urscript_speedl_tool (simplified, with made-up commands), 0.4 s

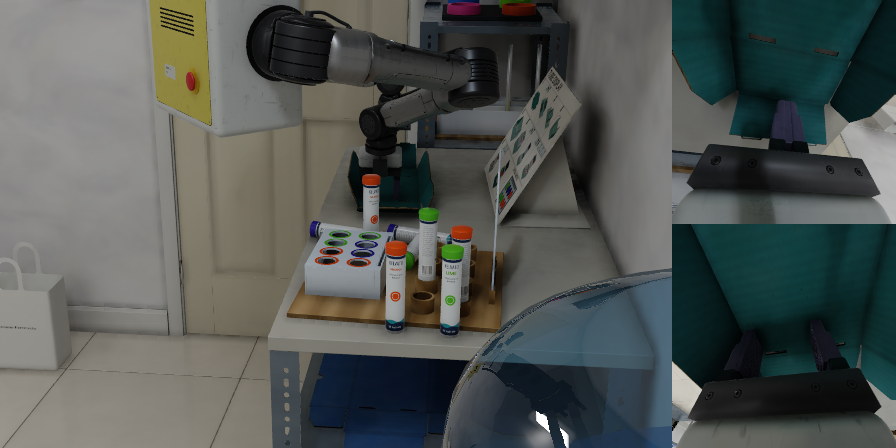R 99 651 2037, 1 99 13, 100 0 -7, 60. L 136 609 2269, 0 100 0, -100 0 7, 0. Base. Camera 1528, 0 34 94, 100 0 0

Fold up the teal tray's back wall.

right: speedl(in_tool([0.000, 0.000, 0.000, 0.00, 0.00, 0.00]), a=5)
right: rq_move(91)
left: speedl(in_tool([-0.068, 0.000, 0.055, 0.00, 0.00, 0.00]), a=5)
left: rq_move(255)
set_base([0.000, 0.000, 0.000])
